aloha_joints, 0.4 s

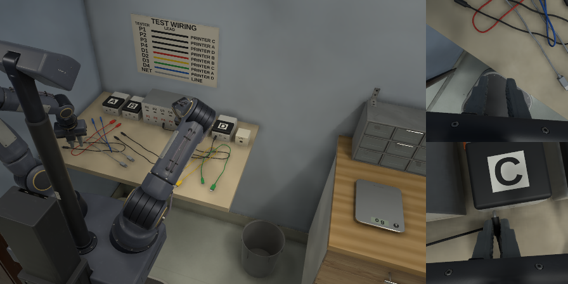R joints 3 55 20 78 -63 43 53, 655 -131 39, 41 -2 -91, -8 -100 -2, 9. L joints -20 -4 -9 134 -38 50 63, 316 236 139, 18 10 -98, 50 -87 0, 24. Torso joints 516. Base. Camera -548 -594 1116, 72 21 -66, 31 -95 3
[-0.341, -0.066, -0.156, 2.336, -0.659, 0.871, 1.103, 0.21, 0.046, 0.955, 0.341, 1.353, -1.107, 0.745, 0.920, 0.08, 0.516, 0.000, 0.000, 0.000]

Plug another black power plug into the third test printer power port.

[-0.340, -0.060, -0.157, 2.333, -0.658, 0.870, 1.102, 0.21, 0.047, 0.993, 0.344, 1.278, -1.091, 0.774, 0.872, 0.05, 0.516, 0.000, 0.000, -0.001]
